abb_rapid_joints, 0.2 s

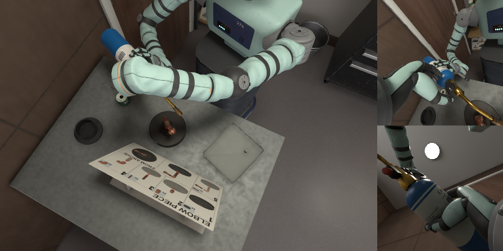R joints 34 39 -46 118 53 80 -96, 484 -142 280, 92 -1 39, -39 0 92, 64, tips 13 3 104, 18 82 106, 3 77 106. L joints 110 18 -32 37 163 -148 11, 504 -27 362, -16 8 -98, 34 94 2, 53, tips 13 -7 104, 17 -72 105, 3 -72 105. Torso joints 233. Base. Camera 689 314 979, -23 -22 -95, -68 74 -1
T_ROB_R: MoveAbsJ [33.8,39.3,-45.8,117.8,52.5,79.9,-95.5], vmax, fine, tool0;
T_ROB_R: g_MoveTo 64.2;
T_ROB_R: Set_thumb [13.4,3.0,104.3];
T_ROB_R: Set_index [17.5,82.4,105.9];
T_ROB_R: Set_middle [3.2,77.3,105.5];
T_ROB_L: MoveAbsJ [109.5,17.6,-32.4,37.4,162.9,-147.6,11.5], vmax, fine, tool0;
T_ROB_L: g_MoveTo 52.5;
T_ROB_L: Set_thumb [13.0,-6.7,104.5];
T_ROB_L: Set_index [17.3,-72.1,105.1];
T_ROB_L: Set_middle [3.3,-71.6,105.4];
Set_torso [233.3];
Set_base [0.0,0.0,0.0];

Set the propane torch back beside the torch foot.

T_ROB_R: MoveAbsJ [34.2,39.5,-45.8,118.3,53.8,79.2,-95.9], vmax, fine, tool0;
T_ROB_R: g_MoveTo 49.3;
T_ROB_R: Set_thumb [15.2,47.8,93.4];
T_ROB_R: Set_index [16.8,65.9,108.0];
T_ROB_R: Set_middle [4.0,62.4,103.7];
T_ROB_L: MoveAbsJ [103.6,24.6,-29.1,53.0,157.4,-139.9,16.7], vmax, fine, tool0;
T_ROB_L: g_MoveTo 52.6;
T_ROB_L: Set_index [17.2,-72.5,105.3];
T_ROB_L: Set_middle [3.2,-71.1,105.1];
Set_torso [232.4];
Set_base [-0.1,0.0,0.0];
